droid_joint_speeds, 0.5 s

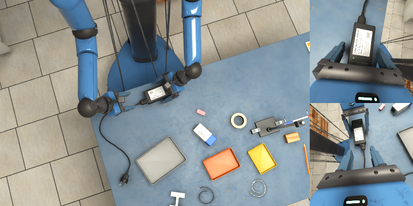R joints -1 -7 107 42 -109 84, 348 -69 161, -21 63 -75, 95 31 0, 52. L joints -2 -27 100 42 -65 94, 289 75 34, 20 -61 -77, -95 -31 0, 94. Torso joints 830. Base. Camera 576 35 1339, -18 0 -98, 7 100 -1

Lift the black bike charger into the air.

[0.00, 0.00, 0.00, 0.00, 0.00, 0.00, 0.45, -0.06, 0.04, -0.10, 0.02, 0.09, 0.00, 0.43, 0.000, 0.000, 0.000, 0.000]
